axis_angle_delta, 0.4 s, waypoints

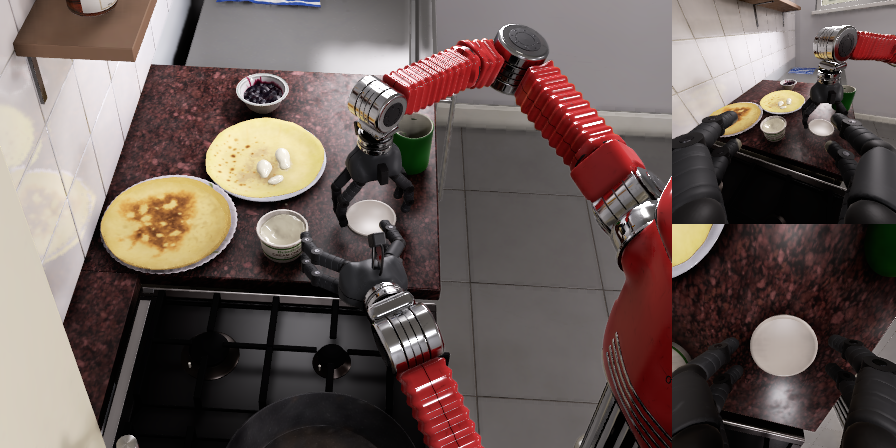R 440 -446 935, -1 0 -100, -99 -10 1, 100, tips 18 -58 147, 18 58 147, -18 58 147, -18 -59 146. L 543 -213 1110, 11 -96 -27, -99 -8 -10, 104, tips 18 60 147, 18 -60 146, -18 -60 147, -18 59 147. Camera 754 622 2066, -16 -67 -73, -98 21 1

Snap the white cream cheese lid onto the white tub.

right position: 0.0 -0.1 -2.0; gripper: 10.0; thumb: 0.0 0.0 0.0; index: 0.0 0.0 0.0; middle: 0.0 0.0 0.0; ring: 0.0 0.0 0.1
left position: 0.0 0.0 0.0; gripper: 10.5; thumb: 0.0 0.1 0.0; index: 0.0 0.0 0.0; middle: 0.0 0.0 0.0; ring: 0.0 0.0 0.0
